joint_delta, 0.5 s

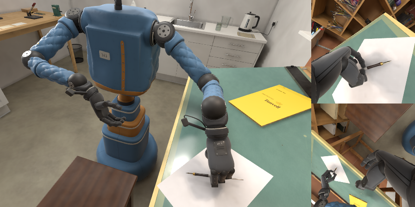R joints 70 14 -85 97 -114 32 -10, 459 190 1008, 5 99 9, 16 9 -98, 50, tips 17 13 123, 27 80 125, 6 80 124, -16 80 121. L joints 40 55 -16 83 34 -73 15, 582 574 977, 0 23 -97, -96 -27 -6, 0, tips 17 -35 107, 24 -53 109, 6 -45 64, -13 -42 57. Torso joints 382. Camera 903 440 1464, -77 -18 -61, -29 95 8

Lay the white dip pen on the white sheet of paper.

R500500500499501500499500t500500500i500500500m500500500r500500500 L496499501487500514493501t501494497i499506496m500500500r500501500
